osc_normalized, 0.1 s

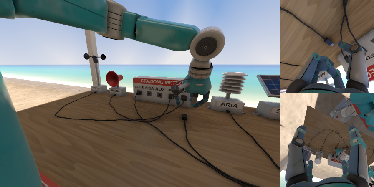R 387 -161 490, 0 0 -100, 0 100 0, 126, tips 0 -73 123, 72 0 123, 0 72 123, -72 0 123. L 523 154 79, 34 14 -93, -36 93 0, 46, tips 0 45 124, -11 0 99, 0 -15 123, 17 0 78. Base. Head 44 17. Camera 144 64 228, 69 66 -30, 69 -72 0

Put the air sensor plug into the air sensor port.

[0.000, 0.000, 0.000, 0.000, 0.000, 0.000, -1.00, 0.000, 0.000, 0.000, 0.000, 0.000, 0.000, 0.000, 0.000, 0.000, 0.000, 0.000, 0.000, 0.006, 0.001, -0.035, 0.000, 0.000, 0.000, 0.27, 0.000, 0.000, 0.000, 0.000, 0.000, 0.000, 0.000, 0.000, 0.000, 0.000, 0.000, 0.000, 0.000, 0.000, 0.000, 0.000, 0.000]
